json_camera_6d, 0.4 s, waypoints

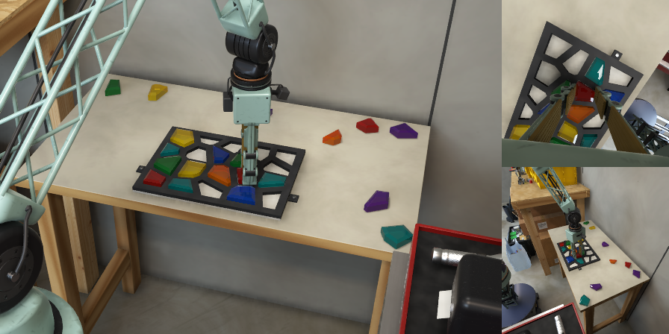R -5 3 1731, -2 80 60, 6 60 -80, 49. Camera 1935, 2 -80 -60
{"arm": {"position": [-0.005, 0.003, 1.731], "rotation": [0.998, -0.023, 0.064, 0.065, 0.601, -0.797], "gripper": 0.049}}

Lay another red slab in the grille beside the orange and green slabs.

{"arm": {"position": [-0.005, 0.004, 1.733], "rotation": [0.998, -0.023, 0.063, 0.065, 0.601, -0.797], "gripper": 0.064}}
